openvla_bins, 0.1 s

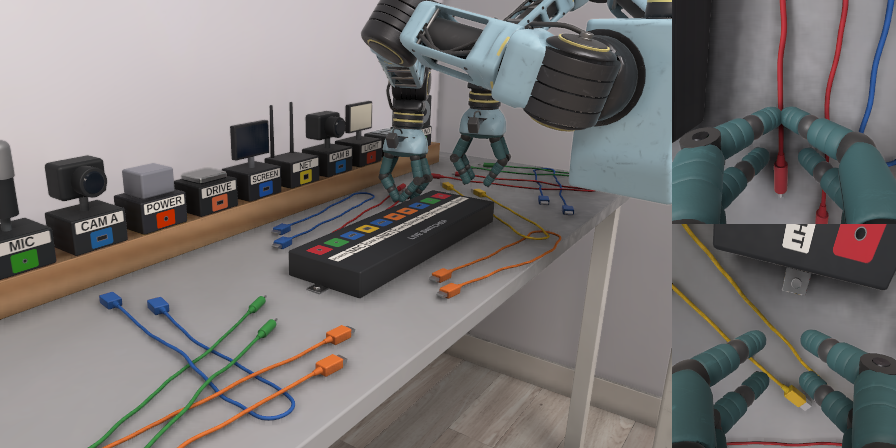R 279 -93 1235, 0 95 32, -91 -13 39, 24, tips 19 -20 131, 19 20 131, -19 20 131, -19 -20 131. L 132 -59 1273, -6 98 21, -89 -15 43, 0, tips 19 5 130, 19 -9 129, -19 -19 131, -19 19 131. Base. Camera 369, 0 -95 -32

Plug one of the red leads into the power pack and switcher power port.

128 128 128 128 128 128 56 128 128 128 128 128 128 128 128 128 128 128 128 128 128 128 127 128 129 0 128 128 128 128 128 128 128 128 128 128 128 128 128 128 128
